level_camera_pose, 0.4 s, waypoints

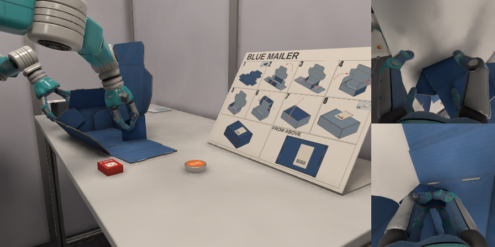R -177 194 879, 26 95 15, -92 20 33, 1, tips 0 -7 121, 7 0 122, 0 7 124, -7 0 121. L -432 167 1015, 51 86 7, 17 -18 97, 105, tips 0 57 123, 55 0 123, 0 -61 122, -66 0 121. Base. Camera 244, 0 21 98, 100 2 0
R456549470526595515408520533001t500500500i500500500m500500500r500500500 L392542504551586507517482597105t500500500i500500500m500500500r500500500 B500500500

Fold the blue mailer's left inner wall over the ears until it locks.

R455551470524596514407519531000t500524481i465500466m500463464r533500468 L388543504547588506514486598126t500515500i516500500m500490501r494500502
